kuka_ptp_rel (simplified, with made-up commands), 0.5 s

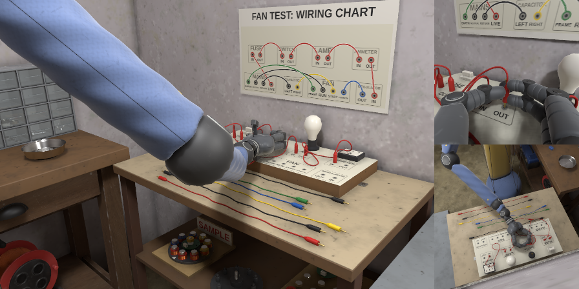R joints 34 33 -62 69 28 -7 140, 1051 -263 78, 98 16 -8, 17 -99 4, 2, tips 0 -13 159, 15 10 161, -15 12 161. Torso joints 920. Base. Camera -93 -909 496, 75 58 -32, 60 -80 -4

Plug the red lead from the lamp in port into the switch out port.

PTP_REL {A1 -0.10, A2 -0.20, A3 0.10, A4 -0.46, A5 -0.23, A6 0.20, A7 0.14}
GRIP(0.0)
SET_thumb({thumb_x 0.0, thumb_y 5.0, thumb_z -3.8})
SET_index({index_x 0.0, index_y -4.1, index_z -3.6})
SET_middle({middle_x 0.0, middle_y -4.1, middle_z -2.8})
